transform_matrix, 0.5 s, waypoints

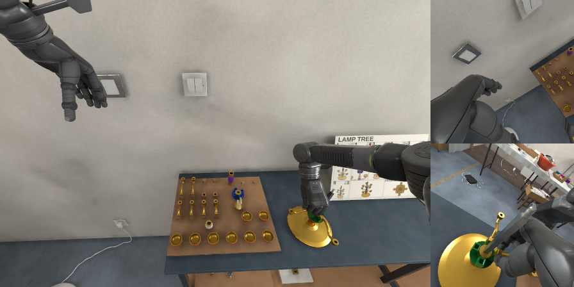R 391 -396 126, -2 -13 -99, -100 6 1, 0, tips 15 38 123, 16 58 124, 7 45 63, -10 43 56, -22 41 51. L 445 242 541, -26 0 -97, -97 0 26, 96, tips 15 12 123, 21 -106 124, 4 -106 125, -13 -107 122, -28 -104 102. Base. Head -5 39. Camera 78 -7 726, 77 -6 -64, -8 -100 0
right matrix: -0.054 -0.998 -0.021 0.391 -0.990 0.056 -0.127 -0.396 0.128 0.014 -0.992 0.126; gripper: 0.000; thumb: 0.015 0.038 0.123; index: 0.016 0.058 0.124; middle: 0.007 0.045 0.063; ring: -0.010 0.043 0.056; little: -0.022 0.041 0.051
left matrix: 0.001 -0.966 -0.259 0.445 -1.000 -0.002 0.004 0.242 -0.005 0.259 -0.966 0.541; gripper: 0.096; thumb: 0.015 0.012 0.123; index: 0.021 -0.106 0.124; middle: 0.004 -0.106 0.125; ring: -0.013 -0.107 0.122; little: -0.028 -0.104 0.102
base: 0.000 0.000 0.000
head: -0.082 0.687

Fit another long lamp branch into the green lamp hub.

right matrix: -0.052 -0.998 -0.030 0.391 -0.990 0.055 -0.126 -0.396 0.127 0.023 -0.992 0.120; thumb: 0.019 0.061 0.113; index: 0.021 0.036 0.113; middle: 0.007 0.045 0.062; ring: -0.011 0.042 0.056; little: -0.021 0.041 0.051
left matrix: 0.001 -0.966 -0.259 0.445 -1.000 -0.002 0.004 0.242 -0.004 0.259 -0.966 0.541
